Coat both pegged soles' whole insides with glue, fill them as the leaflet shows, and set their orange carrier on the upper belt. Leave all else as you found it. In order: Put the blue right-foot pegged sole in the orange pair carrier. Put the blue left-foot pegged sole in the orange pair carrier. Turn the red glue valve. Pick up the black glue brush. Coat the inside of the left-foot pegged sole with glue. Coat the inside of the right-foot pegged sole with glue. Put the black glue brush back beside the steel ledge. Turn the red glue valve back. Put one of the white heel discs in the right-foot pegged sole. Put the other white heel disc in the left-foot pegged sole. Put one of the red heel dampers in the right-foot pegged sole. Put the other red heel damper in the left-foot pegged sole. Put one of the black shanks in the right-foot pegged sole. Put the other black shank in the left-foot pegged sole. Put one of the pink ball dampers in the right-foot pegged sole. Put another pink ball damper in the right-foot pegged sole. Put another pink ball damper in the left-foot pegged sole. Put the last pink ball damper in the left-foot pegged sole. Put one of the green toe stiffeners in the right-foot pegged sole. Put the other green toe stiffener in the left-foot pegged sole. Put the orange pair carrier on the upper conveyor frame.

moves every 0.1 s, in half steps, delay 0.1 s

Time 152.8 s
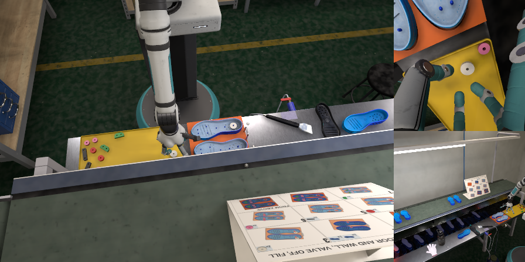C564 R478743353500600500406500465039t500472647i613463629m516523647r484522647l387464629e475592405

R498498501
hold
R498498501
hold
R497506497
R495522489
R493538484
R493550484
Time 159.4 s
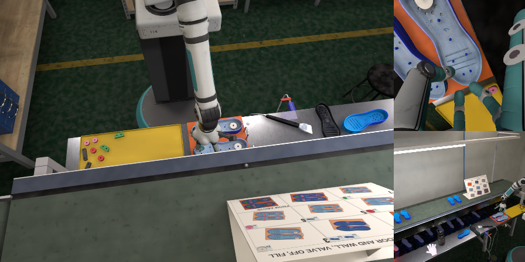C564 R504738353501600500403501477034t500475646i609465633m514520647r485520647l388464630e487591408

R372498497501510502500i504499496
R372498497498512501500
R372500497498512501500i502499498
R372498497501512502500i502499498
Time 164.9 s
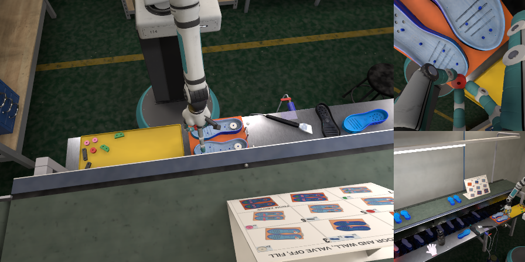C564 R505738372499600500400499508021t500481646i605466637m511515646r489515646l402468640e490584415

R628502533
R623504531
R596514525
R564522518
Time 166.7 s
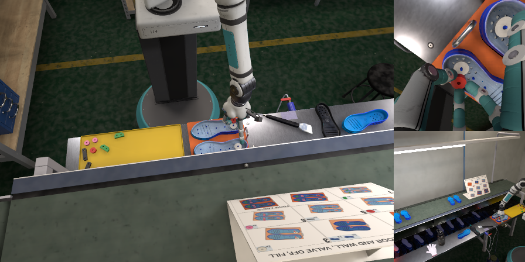C564 R541744381500600500400500507021t500481646i605466637m511515646r489515646l402468640e512592419

R500514496
R498510501
R497508503
R497508503
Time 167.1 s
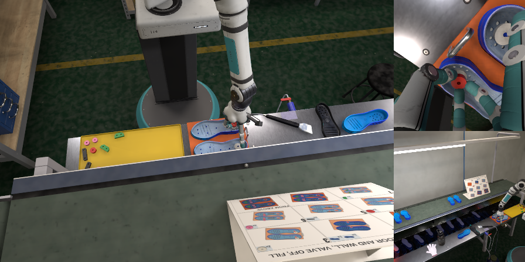C564 R542747379500600500400500508021t500481646i605466637m511515646r489515646l402468640e513594417

R498506501
hold
hold
hold
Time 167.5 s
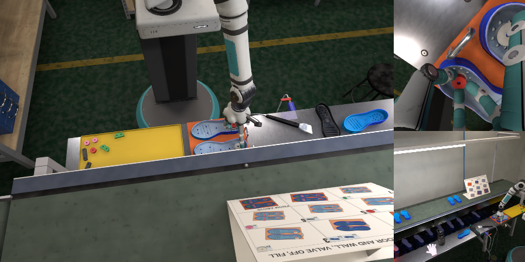C564 R542748379500600500400500508021t500481646i605466637m511515646r489515646l402468640e513595417

Rt500501499m499499499r501499499
R499500503t500499500m500499500r500499500
Rm500501500r500501500
Rm501501500r499501500
Rt500499500m501501500r499501500
Rm501501500r499502500
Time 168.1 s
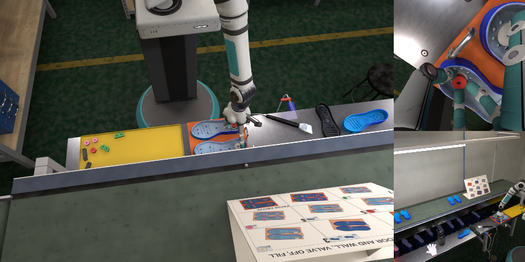C564 R542749379500600500400500508023t500480646i605466637m511516646r488516646l402468640e514595417

R498494501t500499500m501502500r499502500l499500499
R496486502t500499500i503499497m502502500r499502500l494498496
R494468501t500497500i505498496m502504500r498503500l491497494
R485454500500498500500m502503500l491497494
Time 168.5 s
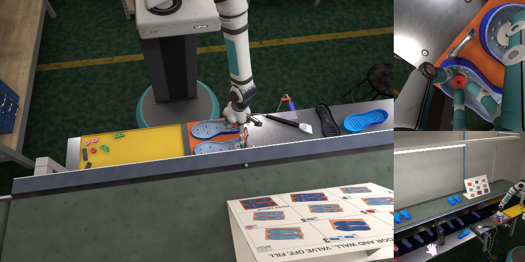C564 R542748379500600500400500507027t500478646i605466636m512517646r487517646l401467639e513594417

R447454495500486500500i504499497l492498494
R406462489500472500500i504499497l494498495
R381478482500464500500i504499496l495499496
R375492483500458500500i504499496
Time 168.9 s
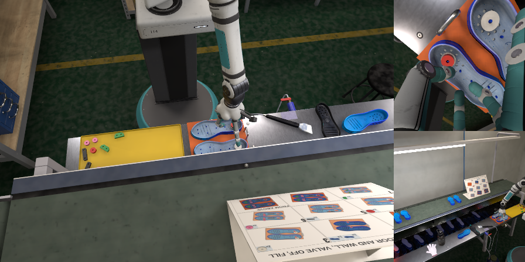C564 R531739378500600500400500497033t500476646i608465633m514520646r486520646l390464632e505586419

R375500483501456502500
R375498483501458502500
R373498484498458501500
R373498484498456501500
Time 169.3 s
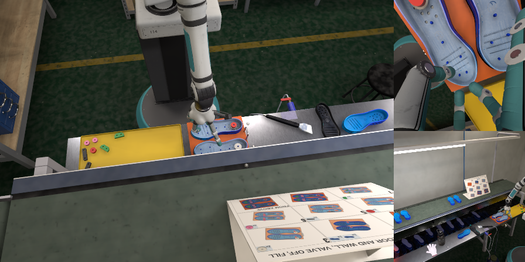C564 R504738373500600500406501466033t500476646i609465633m514520646r486520646l387464629e490583415

R373498484499456503500
R373500484501458502500
R373500484501458502500
R374498481499456503500
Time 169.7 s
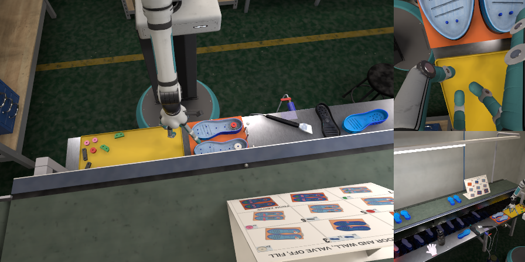C564 R474738369501600500424501435033t500476646i609465633m514520646r486520646l387464629e470583412

R374498481499456503500
R375500483501458502500
R375500483500458500500
R375498483498456501500
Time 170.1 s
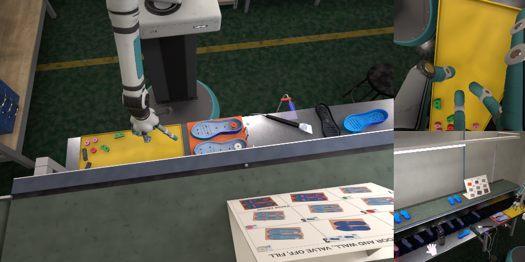C564 R447738365501600500448501415033t500476646i609465633m514520646r486520646l387464629e454586412

R373498484499456503500
R374498481499458503500
R375500483501458502500
R375500483501456502500
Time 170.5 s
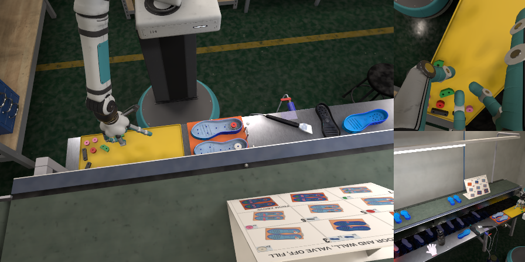C564 R423738362501600500474500403033t500476646i609465633m514520646r486520646l387464629e443589412

R376502482499456503500
R382506484499460503500
R407518488501470502500
R440526493501482502500
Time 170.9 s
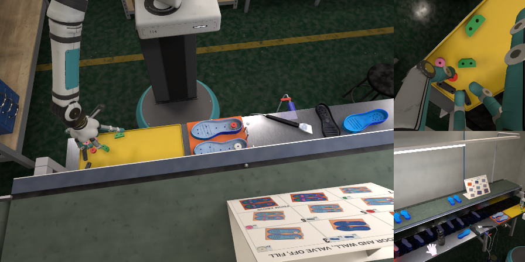C564 R393739357501600500508500400033t500476646i609465633m514520646r486520646l387464629e428600412

R472518497499492503500
hold
R501496502498500501500
hold
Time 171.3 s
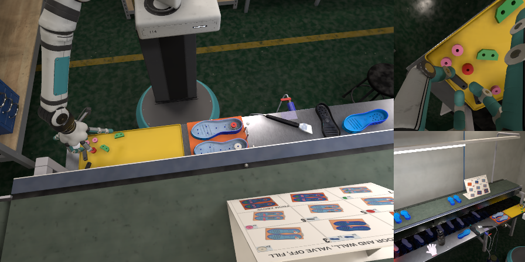C564 R387743356500600500514500401033t500476646i609465633m514520646r486520646l387464629e426603411

hold
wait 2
R503498503
R505498502
hold
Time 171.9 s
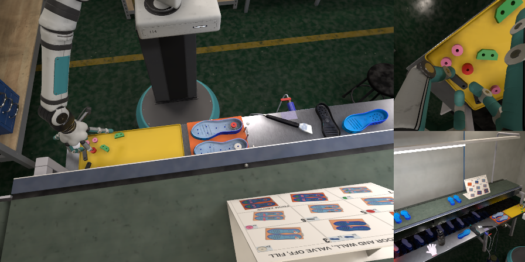C564 R388743356500600500514500401033t500476646i609465633m514520646r486520646l387464629e426603411

hold
hold
R508512499500494500500
R515528494500488500500
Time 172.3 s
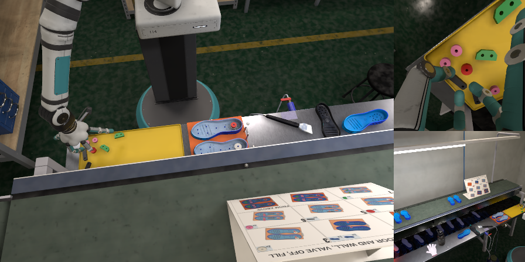C564 R388744356500600500516500401033t500476646i609465633m514520646r486520646l387464629e426604411

R518544490500486500500
R514550492500486500500
R510540498
R504520500m500499500r501499500
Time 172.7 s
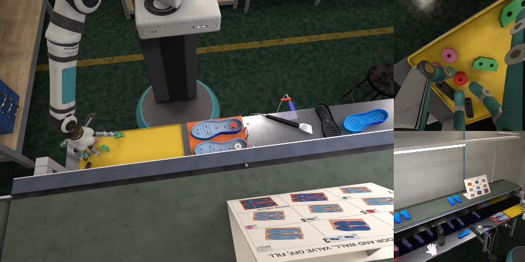C564 R391754354501600501525500403033t500476646i609465633m514520646r486520646l387464629e426611407

R501506502t500504500m498497500r502497500
Rr502497500
Rt500504501m497497501r502497501
Rt500504500m497497500r502497500
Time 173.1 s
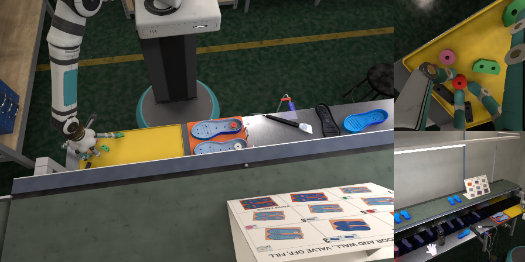C564 R391754354500600500524500403026t500480646i609465633m513517646r488517646l387464629e425611407

Rt500501500m499500500r500499500
Rt500504498i503499498m498497498r502497498l502500501
Ri499500500l504501504
R502496504i498501502r502497499l506502505
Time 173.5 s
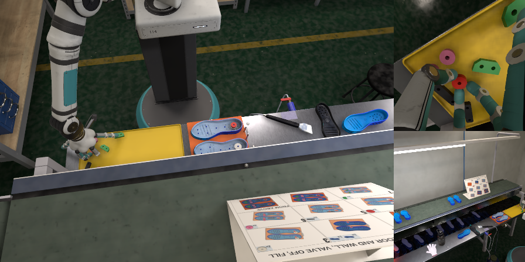C564 R391754354500600500524500403022t500482646i609465633m511516646r489515646l389464631e425611407

R503476503i494502505l506502505
R510450502500502500500i494502505m498497499l506502505
R531426502498512501500i497501503l506502504
R563418503500524500500
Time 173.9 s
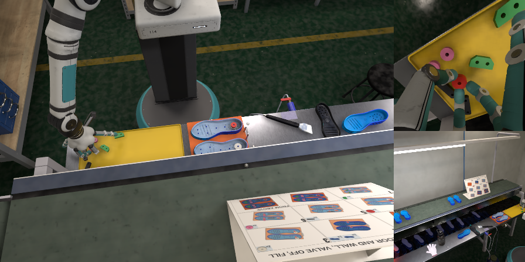C564 R394745354500600500521500402021t500482646i604467637m511515646r489515646l397466637e429604409

R595442502500530500500l504501502
R617476503500532500500l504501502
R628494503502534499500
R628498503502536499500
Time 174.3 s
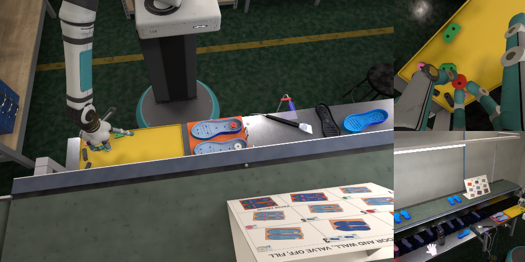C564 R414738354500600500500500400021t500482646i602467638m511515646r489515646l401468640e438594410

R629498505499536498500
R629498505499534498500
R626498504499534498500
R626500504499534498500
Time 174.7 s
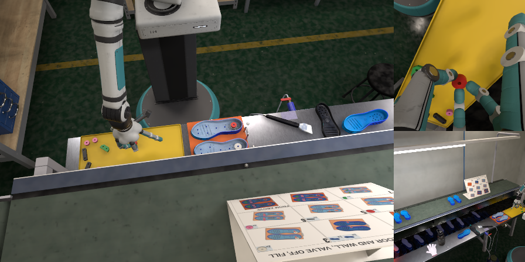C564 R442738355499600500474500403021t500482646i602467638m511515646r489515646l402468640e453590409

R628498503499536498500
R628498503499536498500
R626498504499534498500
R626498504501534497500
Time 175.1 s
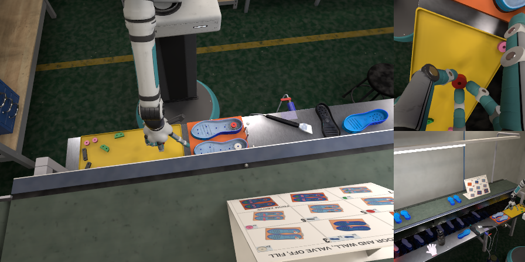C564 R473738356499600499447499415021t500482646i602467638m511515646r489515646l402468640e472588408

R626498504501534497500
R626500504499536498500
R625500502499536498500
R625498502499534498500
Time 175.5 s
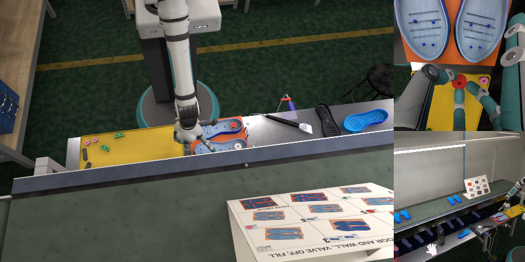C564 R501738356499600500427499432021t500482646i602467638m511515646r489515646l402468640e487589409

R626498504501534497500
R626498504501534497500
R625500502499536498500
R619506502499534498500
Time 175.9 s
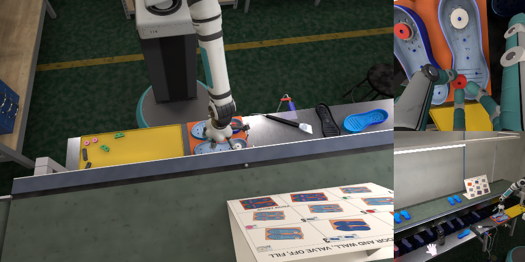C564 R525738357499600500413500450021t500482646i602467638m511515646r489515646l402468640e498592411

R593516503499524498500
R562522501499514498500
R529514502499508498500
hold
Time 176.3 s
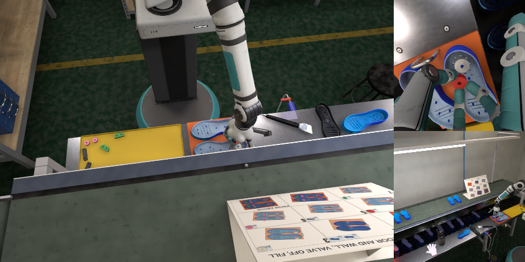C564 R543742357499600500406499465021t500482646i602467638m511515646r489515646l402468640e509599411

R496498502
hold
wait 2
R496498502
R494498501
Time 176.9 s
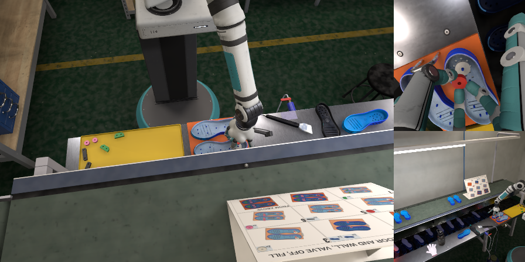C564 R544742357500600500406500466021t500482646i602467638m511515646r489515646l402468640e510599411

hold
hold
hold
R507508495
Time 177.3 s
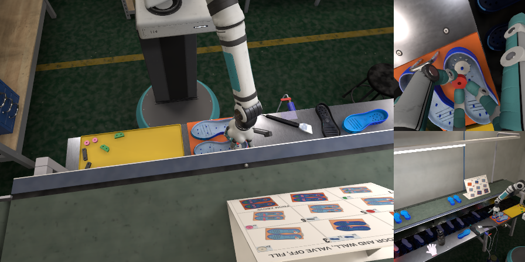C564 R543742357500600500406500466021t500482646i602467638m511515646r489515646l402468640e510599411

R512518488
R509520490
R501514497
R498508501
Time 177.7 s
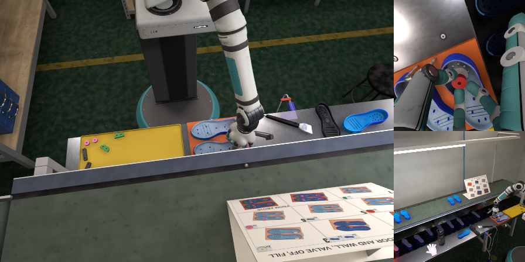C564 R545746355500600500406500466021t500482646i602467638m511515646r489515646l402468640e511604409

R497508503
R499508503
R498506501
hold
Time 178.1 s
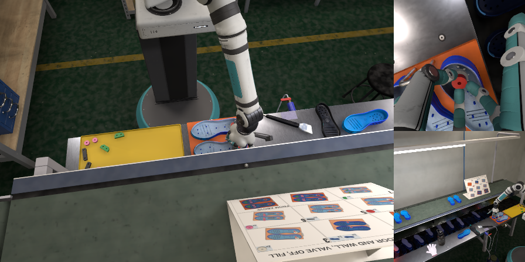C564 R545748355500600500406500466021t500482646i602467638m511515646r489515646l402468640e512605408

hold
hold
Rt500501499i501500499m500499499r501499499
R498500501t500499500i501500500m500499500r500499500
Rm500501500r500501500
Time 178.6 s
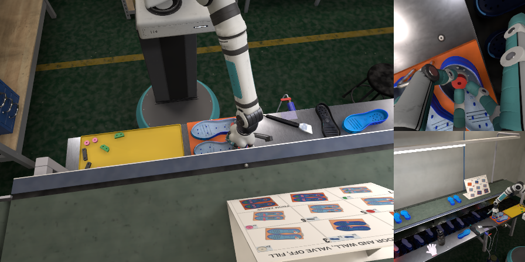C564 R545748355500600500406500466022t500481646i601467639m511515646r489515646l402468640e512605408

Rm500501500r499501500
Rt500499500i501500500m501501500r499501500
R499498503500500500500m501501500r499502500
R499494503t500498500m501502500
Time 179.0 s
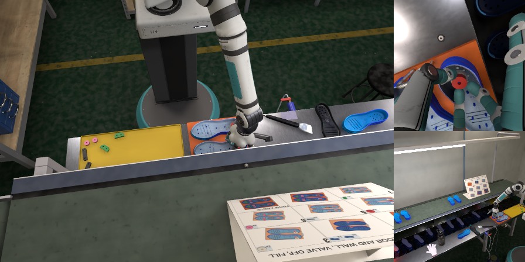C564 R545749355500600500406500466024t500480646i603467638m512516646r488516646l402468640e512605408

R496488502t500499500m500501500r500501500
R495468502i503499498l497499499
R484450503i505498496r499500500l492497495
R443452503502504499500m501500500l490497493
